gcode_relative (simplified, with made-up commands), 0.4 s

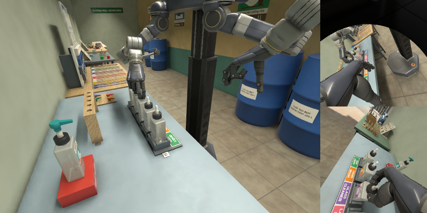R 443 102 955, 0 0 -100, 54 84 0, 27, tips 15 25 124, 24 66 125, 6 69 125, -10 42 57, -22 41 52. L 242 450 1036, -1 0 -100, 0 100 0, 94, tips 15 8 124, 24 -101 125, 6 -101 125, -10 -40 66, -21 -39 60. Base. Camera 759 663 1222, -53 -71 -46, -79 62 -5

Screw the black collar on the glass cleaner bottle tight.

T1 G91 G1 X0.4 Y0.3 Z-1.2 A0.2 B-0.1 C-45.8 S12.1
T1 M100 (thumb) 0.7 7.0 -2.0
T1 M100 (index) -0.6 -2.9 -0.5
T1 M100 (middle) -0.8 -3.2 -1.2
T1 M100 (ring) 0.0 -0.7 1.5
T1 M100 (little) -0.4 0.1 1.0
T2 G91 G1 X0.0 Y0.0 Z0.0 A0.0 B0.0 C0.0 S93.8
